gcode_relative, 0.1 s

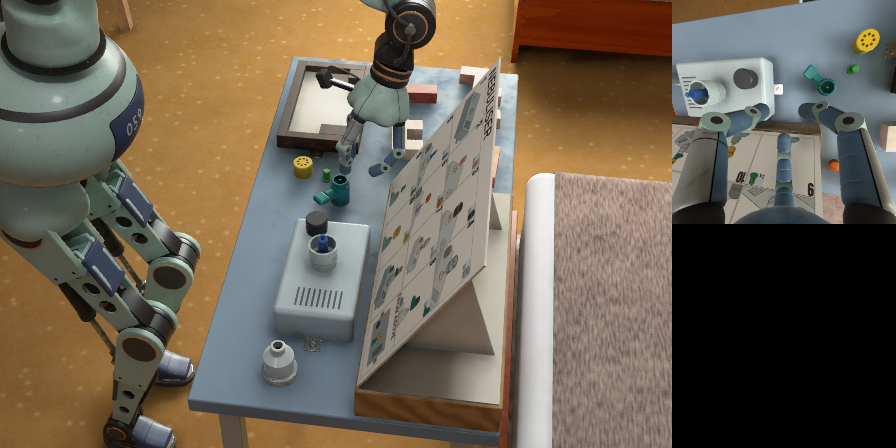R 477 -101 140, -27 -21 -94, 47 83 -32, 39, tips 0 -27 147, 24 14 147, -24 14 147. Base. Camera 690 -1358 1237, -14 71 -69, 98 18 -1

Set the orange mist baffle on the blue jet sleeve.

G91 G1 X6.3 Y21.4 Z-4.7 A-2.3 B1.8 C4.4 S39.2
